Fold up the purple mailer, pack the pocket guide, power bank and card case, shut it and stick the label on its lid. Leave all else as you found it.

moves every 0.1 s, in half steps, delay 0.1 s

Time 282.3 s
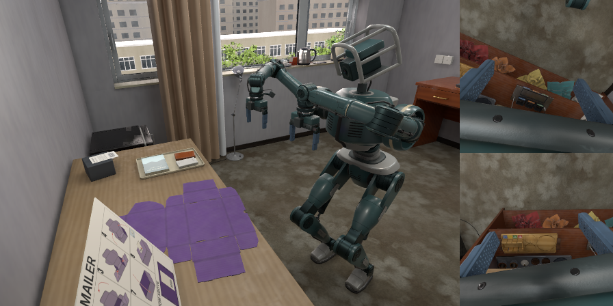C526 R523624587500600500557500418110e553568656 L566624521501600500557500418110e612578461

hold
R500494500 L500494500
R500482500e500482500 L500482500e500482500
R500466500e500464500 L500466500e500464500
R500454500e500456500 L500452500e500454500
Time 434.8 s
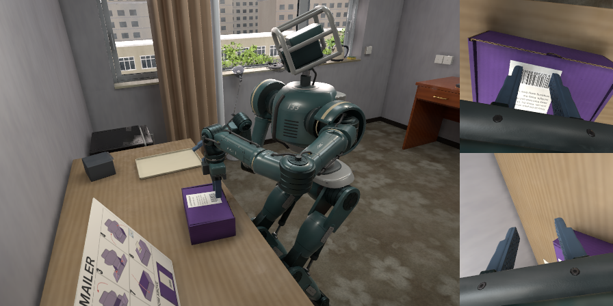C526 R459625505419555480554583512050e515660552 L481638459500600500524500403042e535591407

L530446422
L536464412
L539474409
L539480404e571488468
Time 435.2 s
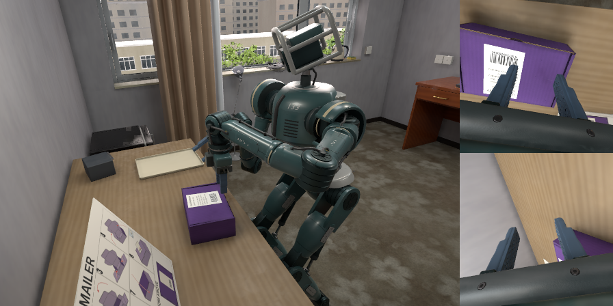C526 R459625505419555480554584512050e515660552 L487625443500600500524500403050e547586400

L538482407
L534484416
L527486433
L514492461
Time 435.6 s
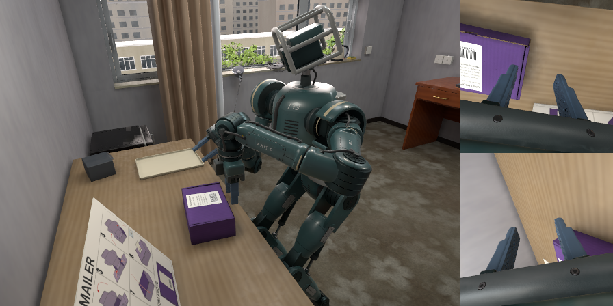C526 R459625505419555480554584512050e515660552 L495620423500600501524500403050e562584394

L505498488
hold
hold
hold
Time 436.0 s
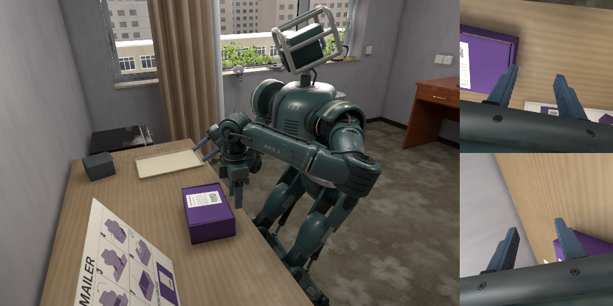C526 R459625505419555480554583512050e515660552 L496619418500600500524500403050e565584393

hold
hold
R503500501
hold
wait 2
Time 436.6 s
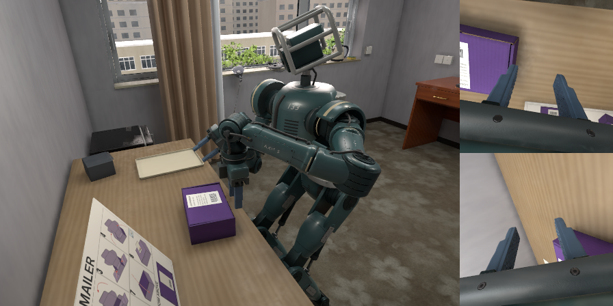C526 R460625505419555480554584512050e515660552 L496619418500600500524500403050e565584393

hold
hold
hold
hold
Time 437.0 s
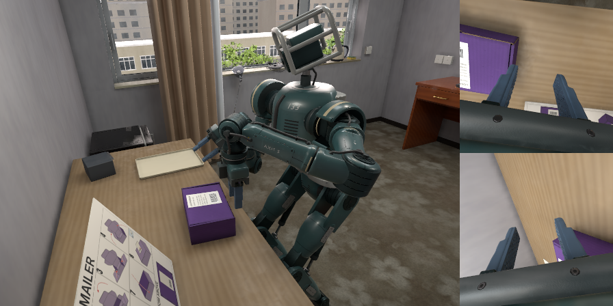C526 R460625505419555480554583512050e515660552 L496619418500600500524500403050e565584393

hold
hold
hold
hold
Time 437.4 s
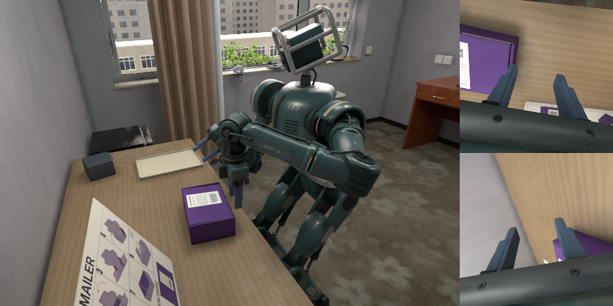C526 R459625505419555480554583512050e515660552 L496619418500600500524500403050e565584393

done
